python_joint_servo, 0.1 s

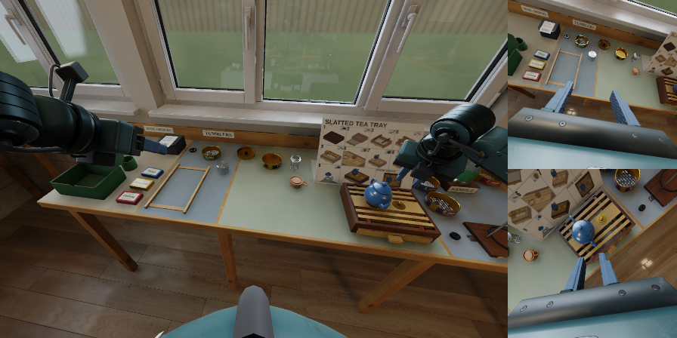R joints 53 67 -41 108 -123 98 66, 486 -419 1075, 33 -26 -91, -61 -79 0, 26. L joints 116 72 -95 137 -110 71 60, 443 228 1203, 73 -14 -67, -18 -98 1, 68. Torso joints 473. Base. Head 0 39. Camera 115 0 1412, 78 0 -63, 0 -100 0
right.servo_j([0.923, 1.165, -0.722, 1.882, -2.150, 1.708, 1.156])
right.gripper.move(0.026)
left.servo_j([2.026, 1.264, -1.658, 2.390, -1.918, 1.233, 1.046])
left.gripper.move(0.068)
torso.move(0.473)
base.move(0.000, 0.000, 0.000)
head.move(-0.001, 0.682)

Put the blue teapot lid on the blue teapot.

finish()
